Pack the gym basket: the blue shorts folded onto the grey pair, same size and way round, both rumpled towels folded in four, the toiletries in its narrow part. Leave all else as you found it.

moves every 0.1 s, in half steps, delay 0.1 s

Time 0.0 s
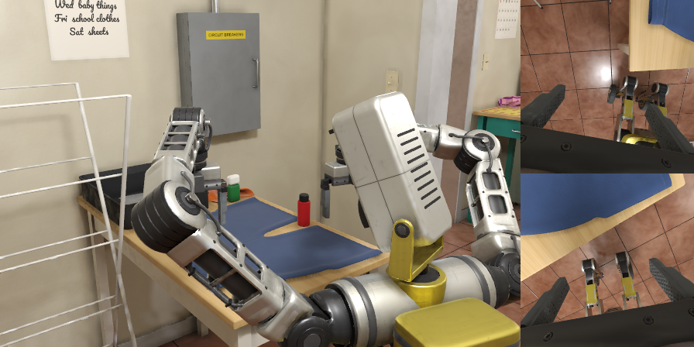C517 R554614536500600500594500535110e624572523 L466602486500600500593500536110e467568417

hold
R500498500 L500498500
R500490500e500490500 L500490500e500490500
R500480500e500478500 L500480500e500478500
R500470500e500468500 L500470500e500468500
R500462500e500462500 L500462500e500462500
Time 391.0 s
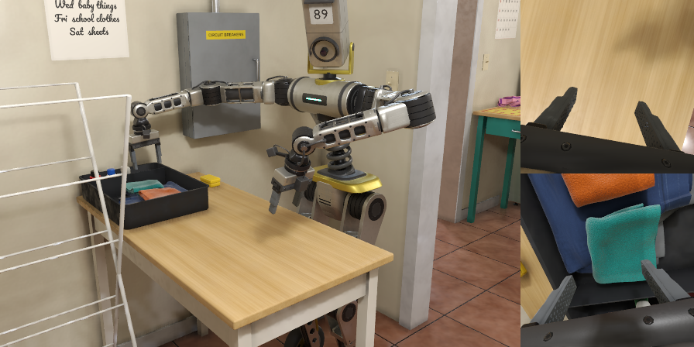C517 R390629710507600505421508440090e452563736 L516625576478594526576500565080e598553557

R487474494
R496492499502500498500
hold
hold
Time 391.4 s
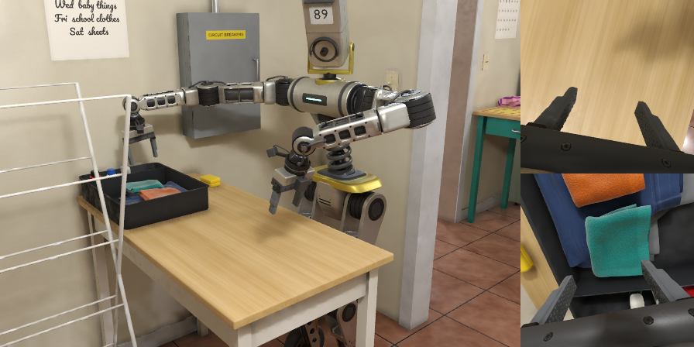C517 R387623708511599509421514440090e450563724 L516625576478594526576500565080e598553557

hold
hold
R515500510497514504510
R531498521495526505500
R540496528493530505500
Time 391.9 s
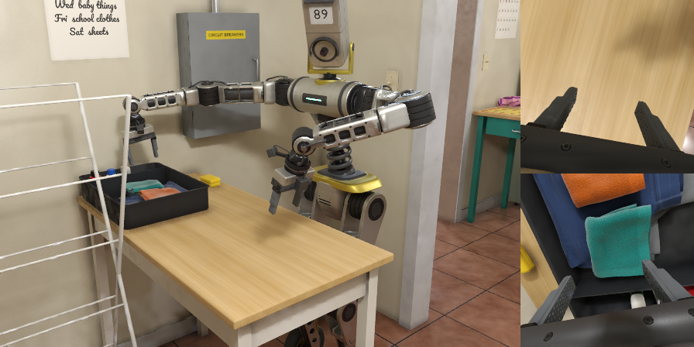C517 R388623709510599508419513443100e450562729 L516625576478594526576500565080e598553557

R541496525493530505500
R539496522493532503500
R539496524493532503500
R538496526493530505500
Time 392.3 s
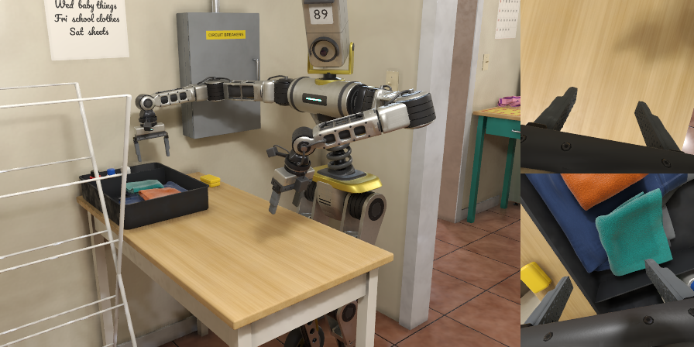C517 R396623714508600502409508460100e456561748 L516625576478594526576500565080e598553557

R539496524495530505500
R539496524495530503500
R538498526493530503500
R536498526493530503500
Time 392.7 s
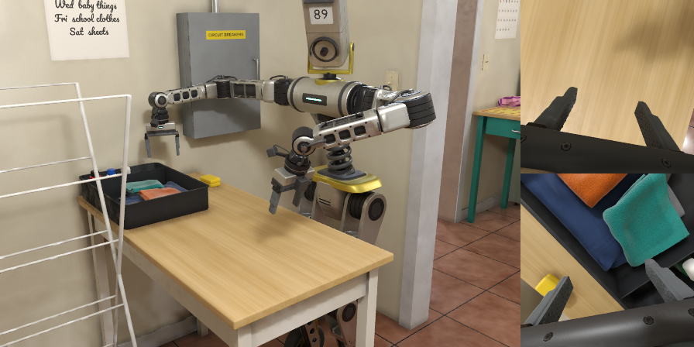C517 R406622720503600496401503485100e464561762 L516625576478594526576500565080e598553557

R536498526493530503500
R540510526495530503500
R546522529495530503500
R548528530494530501500
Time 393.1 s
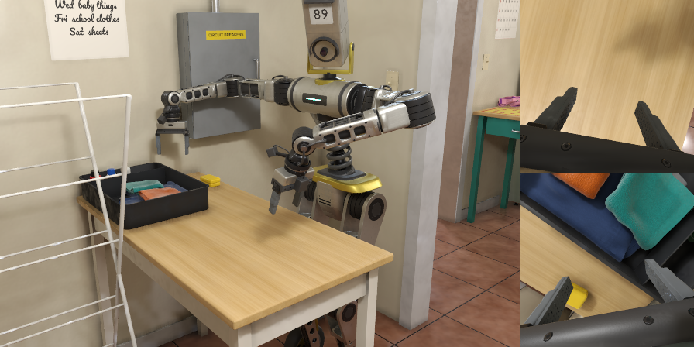C517 R413622725499600491400500505100e473561773 L516625576478594526576500565080e598553557

R548528532494530501500
R546528531496530501500
R546528531496530501500
R546528529496530501500e554502531 Le498500500
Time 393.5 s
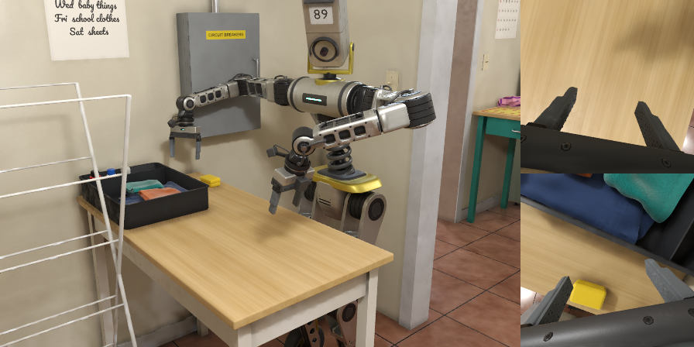C517 R424628733494599488405498531100e484561782 L516625576478594526576500565080e598553557

R548528532495530503500
R546526531493528503500
R548526532494528501500
R548528532496530501500
